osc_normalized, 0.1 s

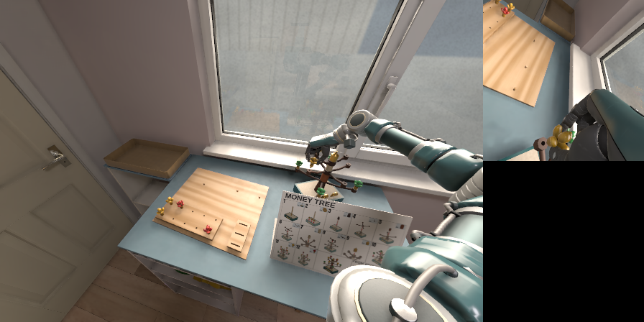R 429 -576 1175, 0 -2 -100, 89 45 -1, 11, tips 15 27 124, 15 62 125, 6 45 63, -10 43 56, -22 42 51. Base. Head -30 40. Camera 126 -50 1616, 66 -38 -64, -50 -87 0

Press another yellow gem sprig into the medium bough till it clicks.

[-0.006, 0.005, -0.019, -0.002, 0.020, -0.040, 1.00, 0.000, 0.000, 0.000, 0.000, 0.000, 0.000, 0.000, 0.000, 0.000, 0.000, 0.000, 0.000, 0.000, 0.000, 0.000, 0.000, 0.000, 0.000, 0.000, 0.000]
